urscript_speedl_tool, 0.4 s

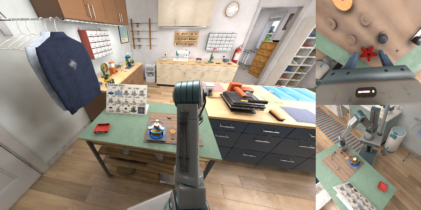R 242 670 515, -1 100 -1, 76 1 65, 64. Base. Camera 1541, 0 57 82, 100 0 0

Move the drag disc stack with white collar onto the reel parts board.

speedl(in_tool([0.006, -0.003, -0.036, 0.00, 0.00, 0.00]), a=5)
rq_move(107)
set_base([0.000, 0.000, 0.000])
